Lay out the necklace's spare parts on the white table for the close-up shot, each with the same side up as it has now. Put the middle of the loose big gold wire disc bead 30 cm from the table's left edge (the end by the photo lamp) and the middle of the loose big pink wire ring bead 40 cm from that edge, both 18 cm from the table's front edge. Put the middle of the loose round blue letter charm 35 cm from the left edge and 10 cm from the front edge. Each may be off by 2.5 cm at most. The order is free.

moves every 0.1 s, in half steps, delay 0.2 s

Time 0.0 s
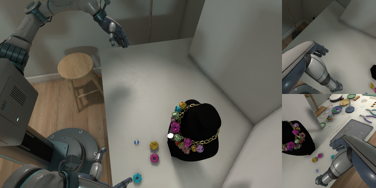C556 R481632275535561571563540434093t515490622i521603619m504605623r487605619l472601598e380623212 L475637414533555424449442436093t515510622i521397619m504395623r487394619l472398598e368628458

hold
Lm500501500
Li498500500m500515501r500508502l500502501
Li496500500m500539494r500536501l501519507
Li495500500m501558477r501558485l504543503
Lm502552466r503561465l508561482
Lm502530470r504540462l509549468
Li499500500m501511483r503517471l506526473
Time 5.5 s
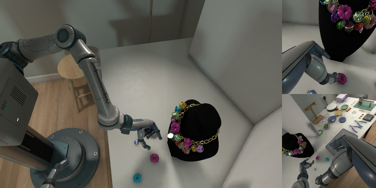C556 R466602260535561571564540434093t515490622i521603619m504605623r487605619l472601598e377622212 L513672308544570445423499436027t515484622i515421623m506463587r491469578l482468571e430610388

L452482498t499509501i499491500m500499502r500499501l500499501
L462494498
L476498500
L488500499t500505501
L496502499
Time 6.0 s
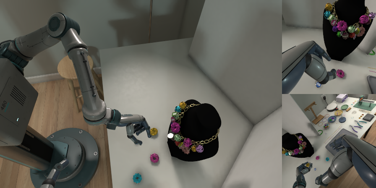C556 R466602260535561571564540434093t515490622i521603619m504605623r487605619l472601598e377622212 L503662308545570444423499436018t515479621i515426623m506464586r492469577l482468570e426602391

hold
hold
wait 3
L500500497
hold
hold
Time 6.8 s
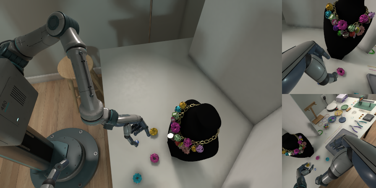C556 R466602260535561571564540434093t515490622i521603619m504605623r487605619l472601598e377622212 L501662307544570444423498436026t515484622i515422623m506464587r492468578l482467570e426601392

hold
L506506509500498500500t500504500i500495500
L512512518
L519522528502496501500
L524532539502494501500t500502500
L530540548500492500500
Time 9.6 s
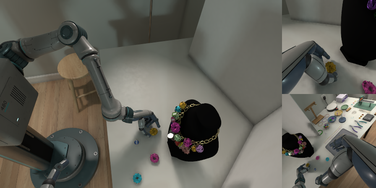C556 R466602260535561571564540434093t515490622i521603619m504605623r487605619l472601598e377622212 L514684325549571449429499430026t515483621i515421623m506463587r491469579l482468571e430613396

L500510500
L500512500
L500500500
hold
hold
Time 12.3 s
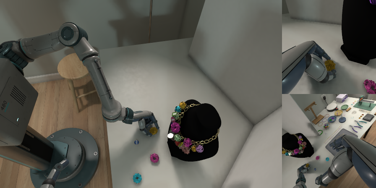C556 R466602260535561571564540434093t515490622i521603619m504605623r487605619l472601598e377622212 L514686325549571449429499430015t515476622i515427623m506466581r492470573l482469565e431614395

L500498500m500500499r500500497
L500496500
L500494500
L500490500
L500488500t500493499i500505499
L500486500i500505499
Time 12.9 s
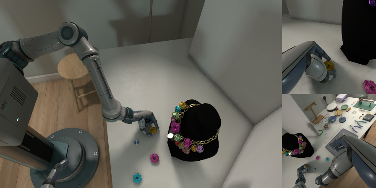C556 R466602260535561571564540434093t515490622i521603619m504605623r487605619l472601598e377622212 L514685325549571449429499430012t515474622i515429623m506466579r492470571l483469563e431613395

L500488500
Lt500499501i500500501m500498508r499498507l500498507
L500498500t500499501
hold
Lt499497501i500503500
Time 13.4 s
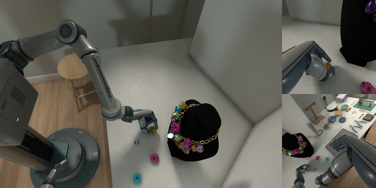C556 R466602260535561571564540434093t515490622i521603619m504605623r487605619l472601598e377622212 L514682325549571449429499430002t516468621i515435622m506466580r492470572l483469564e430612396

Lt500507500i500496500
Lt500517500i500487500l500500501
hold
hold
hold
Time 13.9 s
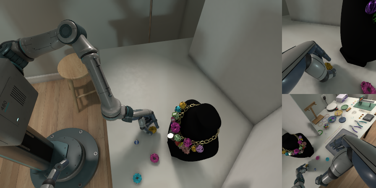C556 R466602260535561571564540434093t515490622i521603619m504605623r487605619l472601598e377622212 L514682325549571449429499430016t515477622i515427623m506464587r491468578l482468570e430612396

hold
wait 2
L497500500500486500500
L493500503500474500500
L490498500500470500500
L493498500500468500500
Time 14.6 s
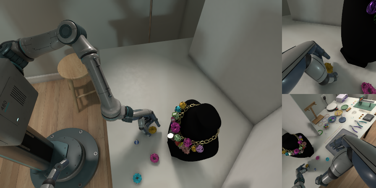C556 R466602260535561571564540434093t515490622i521603619m504605623r487605619l472601598e377622212 L514682325551571451432499427026t515484622i515422623m506464587r491468578l482468570e430611394

L494500501500468500500
L494500501502470501500
L496500499502480501500
hold
hold
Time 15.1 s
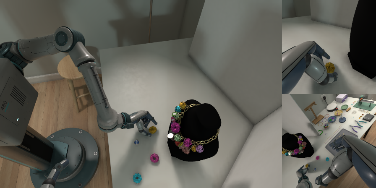C556 R466602260535561571564540434093t515490622i521603619m504605623r487605619l472601598e377622212 L513681326563571468456498410026t515484622i515422623m506464587r491468578l482468570e430611383

hold
L500502500
L502504501
L502508504
L502510504
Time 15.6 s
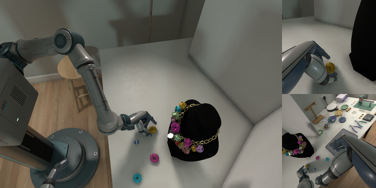C556 R466602260535561571564540434093t515490622i521603619m504605623r487605619l472601598e377622212 L512682326564571470459499409026t515484622i515422623m506464587r491468578l482468570e430611382

L502512501
L500512500
L500510500
L500510500
L500512500
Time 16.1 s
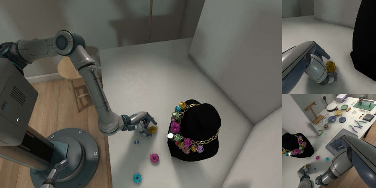C556 R466602260535561571564540434093t515490622i521603619m504605623r487605619l472601598e377622212 L513684327564571470459499409026t515484622i515422623m506464587r491468578l482468570e431612382

L500512500
L500500500t499497500i499496500
Lt499494499i499499500m500501497r500501497l501500498
Lm500502496r500501496l502501496
Li500501500m500502496
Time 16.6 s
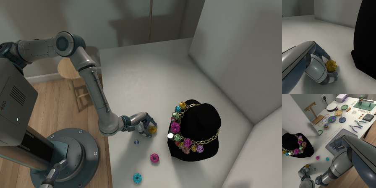C556 R466602260535561571564540434093t515490622i521603619m504605623r487605619l472601598e377622212 L513686327564571470458499409026t516483622i516421623m506464587r491468578l482468570e431613381

Lm500502496r500501496l501501496
Li500501500m500501496r500501496l501500497
Lm500501496r500501496
Lt500499500r500501496l501500498
Lt500498500i500501500m500500497r500501496
Li500501500m500500498
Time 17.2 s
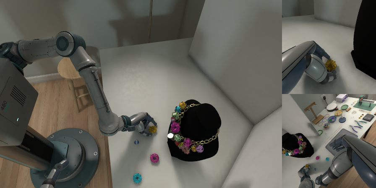C556 R466602260535561571564540434093t515490622i521603619m504605623r487605619l472601598e377622212 L513686327564571470459499409019t515478621i515421623m507467579r491470572l483469563e431613381

Lt500498500i500502500
Lt500498500r500500498
hold
Lt500498500i500502500
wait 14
Lm500500501r500500499l500500502
Lt500504501i499500500m500499503r500499503l500500503
Lt499508501i499499500m500499506r500500505l500500505
L500500500t499509501i499498500m500499506r500500505l500498507
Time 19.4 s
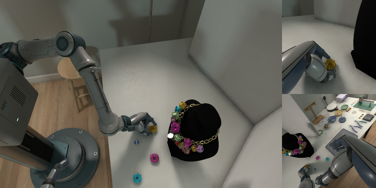C556 R466602260535561571564540434093t515490622i521603619m504605623r487605619l472601598e377622212 L513686327564571470459499409014t516474621i516423623m507467577r492471570l483469562e431613381

Lm500499505r500499503l500498506
L500500500t500501500i500494500m500498505r500498503
Lt500495499i500499500m500499501r500499499l500500501
L502494501498508499500m500500497r500501496l501501497
L502484501498518499500t500496499m500502496
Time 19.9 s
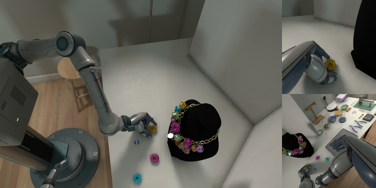C556 R466602260535561571564540434093t515490622i521603619m504605623r487605619l472601598e377622212 L513686327564571470459499409025t515483622i515419623m507465586r492469577l482468569e431613381

L502476504500530500500m500502496r500501496l501501496
L502478504500534500500t500505501i500495500m499500500r500500499l501500500
L500488503500520500500i500499500m499498505r499499504l500499505
hold
Lt500502500m500498504
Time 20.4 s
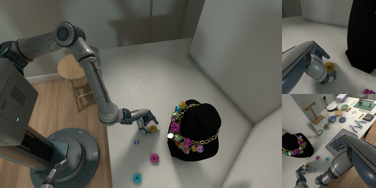C556 R466602260535561571564540434093t515490622i521603619m504605623r487605619l472601598e377622212 L513681327556571457440499420023t515480622i515419623m506466582r492470574l483469566e430610390

Ll500499502
hold
Li500497500
L502500501500512500500t501495499i500501500m500501497r500500497l501500498
L502500504500526500500m500502496r501501496l501501497
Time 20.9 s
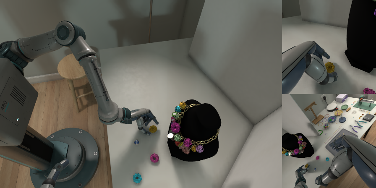C556 R466602260535561571564540434093t515490622i521603619m504605623r487605619l472601598e377622212 L513681327556571457440499420026t515483622i515420623m506464587r491469578l482468570e430610392

L504500508500532500500m500502496l502501496
L505500506499534502500t500498500i500501500m500502496r500501496l501501496
L504500505497534500500i500501500m500502496r500501496l501500497
L502500504498532499500i500502500m500501496r500501496l501500498
L502500504498522499500t500504501i500497500m500497505r500499504l499498506
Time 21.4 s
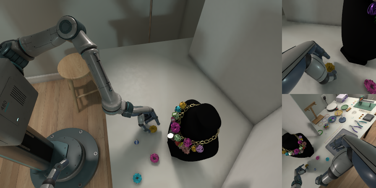C556 R466602260535561571564540434093t515490622i521603619m504605623r487605619l472601598e377622212 L514681328543571444422499438020t516478621i515421623m506466582r492470574l483469565e429611401

L502500501500510500500t500505501i499500500r500499503l499499506
L500500500500502500500i500499500
Li500499500r499499502l500499502
Li500498500m500500501
L503504500
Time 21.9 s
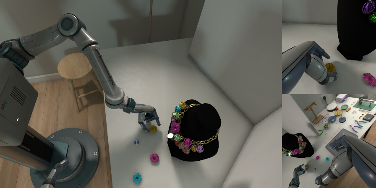C556 R466602260535561571564540434093t515490622i521603619m504605623r487605619l472601598e377622212 L513681328536571439414499449025t515482622i515421623m506463586r492469576l481468569e428612407

L504508501
L504510501
L502512501
L500512500
L500512500
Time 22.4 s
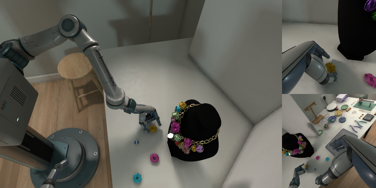C556 R466602260535561571564540434093t515490622i521603619m504605623r487605619l472601598e377622212 L514683328536571439414499448027t515483622i515419623m506463587r491468578l481468570e428613406

L500512500
L500510500
L500510500
L500512500
L500500500i499500500
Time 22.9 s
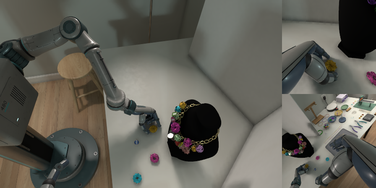C556 R466602260535561571564540434093t515490622i521603619m504605623r487605619l472601598e377622212 L514686328536571439414499448027t516483622i515419623m506463587r491468578l481468570e429615406

Lt498501500
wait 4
Lt499500499
Li500501499
hold
Li500502499
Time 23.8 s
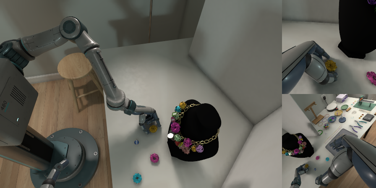C556 R466602260535561571564540434093t515490622i521603619m504605623r487605619l472601598e377622212 L514686328536571439414499448027t515484622i515419623m506463587r491468578l481468570e429615406

Li500504499
Lt500500501
Li500503500
Li500499501
hold
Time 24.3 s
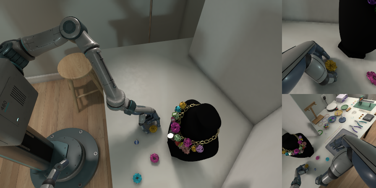C556 R466602260535561571564540434093t515490622i521603619m504605623r487605619l472601598e377622212 L514686328536571439414499448025t515483622i515423622m506463587r491468578l481468570e429615406

hold
hold
hold
hold
hold
hold
hold
hold
Lt499501499
hold
Li499499500
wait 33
L500500500
hold
hold
hold
Li500501500
hold
hold
hold
Lt501499500i500503500l501500500
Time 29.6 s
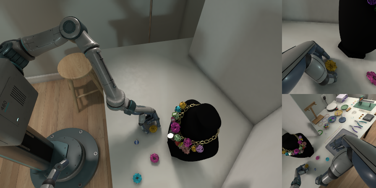C556 R466602260535561571564540434093t515490622i521603619m504605623r487605619l472601598e377622212 L514686328536571439414499448027t514484621i515422623m506464587r491468578l481468570e429615406

Lt501496500i501506500m500501497r500501496l501501498
Lt500499501i500499500m500500499r501500500l501500500
Lm500500501
Lr500500501
Lt500501500
Ll500500501
L500498500499496502500t500501500
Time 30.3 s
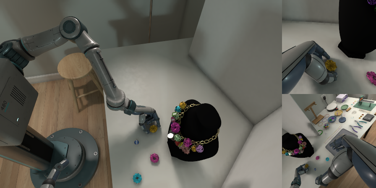C556 R466602260535561571564540434093t515490622i521603619m504605623r487605619l472601598e377622212 L514686328536571439414499448025t515483622i515421623m506464587r492469578l482468570e429615406

L500490500500482500500
L500482497502468501500
L498478496502456501500
L496478495502448501500
L496478495503444500500
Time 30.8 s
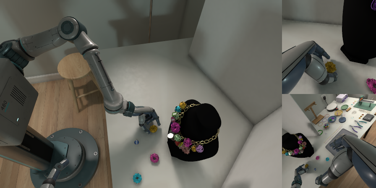C556 R466602260535561571564540434093t515490622i521603619m504605623r487605619l472601598e377622212 L514683328545571446424498435026t515484622i515421623m506464587r491469578l482468570e429612402

L496482495503444500500
L497492493503444500500
L497504493502448501500
L497514493500458500500
L499516494501470498500
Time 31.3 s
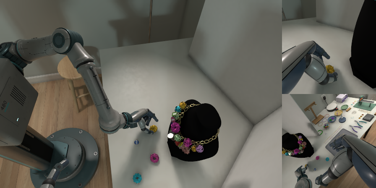C556 R466602260535561571564540434093t515490622i521603619m504605623r487605619l472601598e377622212 L514679328566571475466499406026t515484622i515421623m506464587r491469578l482468570e430609381

L500510497502484501500
hold
hold
hold
L499502502500500497500
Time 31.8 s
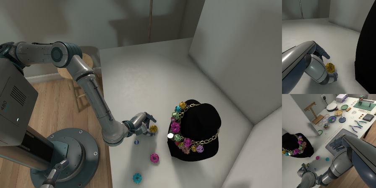C556 R466602260535561571564540434093t515490622i521603619m504605623r487605619l472601598e377622212 L514681327569572489485499401026t515484622i515421623m506464587r491469578l482468570e429614369

L499508502
L499512502500500497500
L500512500
L500510500
L500510500
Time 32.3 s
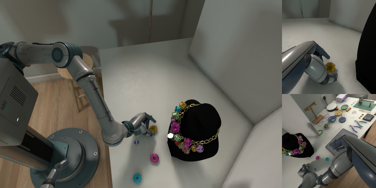C556 R466602260535561571564540434093t515490622i521603619m504605623r487605619l472601598e377622212 L514683328570570488485499401026t515484622i515421623m506464587r491469578l482468570e430615370

L500512500
L500512500
L500512500
L500500500
hold
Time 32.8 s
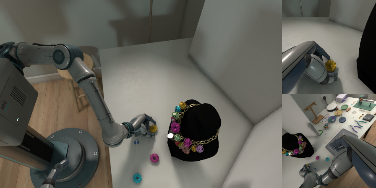C556 R466602260535561571564540434093t515490622i521603619m504605623r487605619l472601598e377622212 L514686328570570488485499401026t516484622i515421623m506464587r491469578l482468570e430617369

hold
hold
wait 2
Lt499496500i500505500
hold
L500500500i500505500
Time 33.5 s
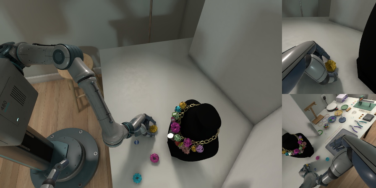C556 R466602260535561571564540434093t515490622i521603619m504605623r487605619l472601598e377622212 L514686328570570488485498401026t516484622i515421623m506464587r491469578l482468570e430617369

Lt500496500i500505500
hold
Lt500496500i500505500
Lt499497499i500503500m500500499l501500500
Lt499495498i500505499m500501496r500501496l501500497
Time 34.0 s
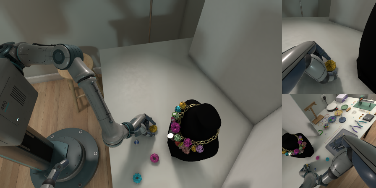C556 R466602260535561571564540434093t515490622i521603619m504605623r487605619l472601598e377622212 L514686328570570488485498401019t516480622i515428623m506464587r491469578l482468570e430617369

Lt500492498i501506499m500502496l502501496
Li500508499m500502496r500501496
Lt500496500i500504500m500502496r500501496l501501496
Lm500501496r500501496
Lr500501496
